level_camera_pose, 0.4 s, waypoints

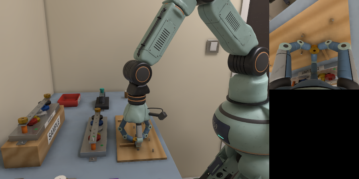R 9 377 625, 0 100 -1, -77 0 -64, 23, tips 0 -19 132, 18 10 132, -17 10 132. Base. Camera 1236, 0 28 96, 100 -1 0
R502594406500600499423500436023t500500500i500500500m500500500 B500500500

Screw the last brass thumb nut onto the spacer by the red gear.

R502594406500600499423500436018t500501499i496498498m504498498
